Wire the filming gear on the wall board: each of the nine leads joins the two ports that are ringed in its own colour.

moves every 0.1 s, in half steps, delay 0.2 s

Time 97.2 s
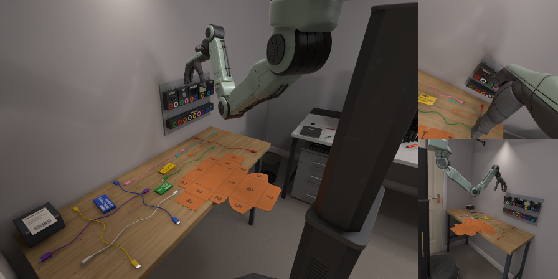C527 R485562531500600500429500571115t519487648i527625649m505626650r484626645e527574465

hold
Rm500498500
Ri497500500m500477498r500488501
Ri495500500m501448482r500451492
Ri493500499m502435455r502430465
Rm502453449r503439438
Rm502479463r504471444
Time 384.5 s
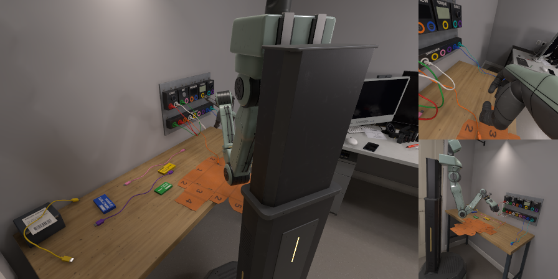C527 R519624528471593523562500578013t522534629i523579630m508552590r486549580e532641438

hold
hold
R483506486498492499500
R465512470497482497500
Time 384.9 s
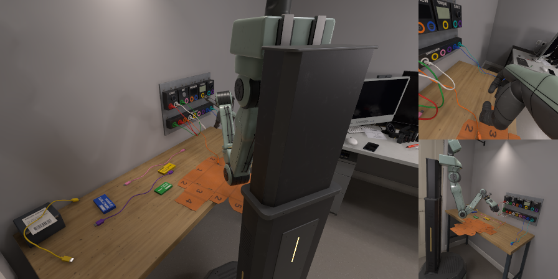C527 R519623528471593523562500578013t522534629i523579630m508552590r486549580e532641438

R447518454497474495500
R432522441497468495500
R426524436495464493500
R426524433495462493500
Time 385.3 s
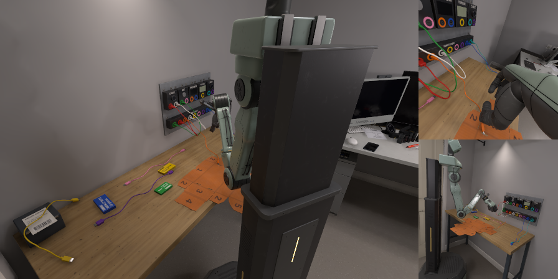C527 R508627518471594516547500589013t522534629i523579630m508552590r486549580e532642430

R424526432495462493500
R424526432497462495500
R424524432497460495500
R423524430497460495500
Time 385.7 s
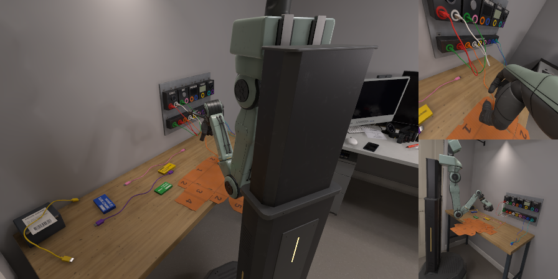C527 R491633502474596505520500598013t522534629i523579630m508552590r486549580e533644420

R421524432497462495500
R423524433500462494500
R423524430500460494500
R424524429500460494500
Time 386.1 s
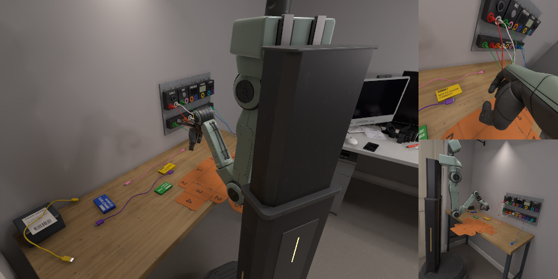C527 R475638487479598498490500600013t522534629i523579630m508552590r486549580e535644415

R423524430501460496500
R421524432501462496500
R423524430501462496500
R424522429501460496500
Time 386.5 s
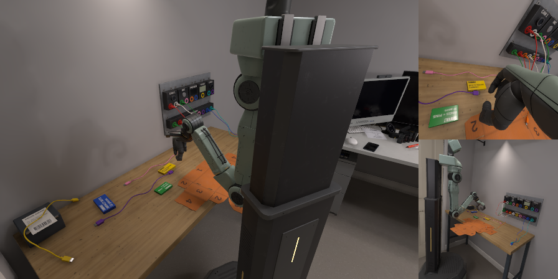C527 R458644471486599494462500592013t522534629i523579630m508552590r486549580e536645413

R425522427501460498500
R424520426501460498500
R425518424500460500500
R428516424499460502500
